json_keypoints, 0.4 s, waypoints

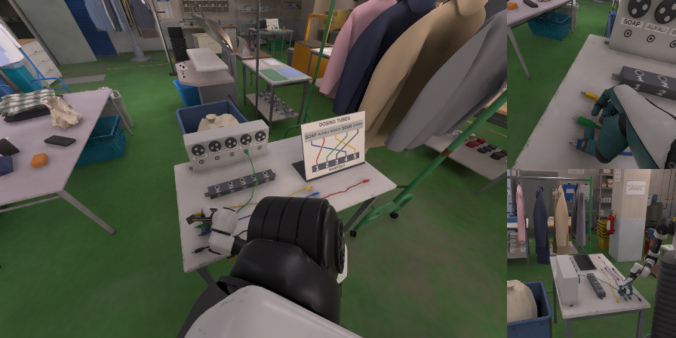R 351 -308 841, 34 30 -89, 63 -78 -2, 10, tips 18 29 106, 18 64 107, 6 43 74, -10 40 66, -22 39 60. Base. Head -67 45. Camera 24 -79 1514, 27 -65 -71, -92 -39 1
{"arm": {"points": [310.0, -343.8, 948.5, 341.3, -296.3, 841.8, 359.9, -319.4, 841.1], "thumb": [17.5, 29.1, 106.5], "index": [17.9, 64.2, 107.2], "middle": [6.3, 43.4, 74.3], "ring": [-9.9, 40.2, 66.0], "little": [-21.6, 39.0, 59.6]}, "base": [0.0, 0.0, 0.000], "head": [-1.169, 0.780]}

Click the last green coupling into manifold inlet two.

{"arm": {"points": [323.0, -344.7, 933.6, 354.1, -297.3, 826.9, 372.8, -320.5, 826.2], "thumb": [17.7, 29.1, 106.9], "index": [17.8, 64.4, 107.2], "middle": [6.1, 43.5, 74.5], "ring": [-10.3, 40.4, 66.0], "little": [-21.3, 39.1, 60.1]}, "base": [-0.2, -0.5, 0.000]}
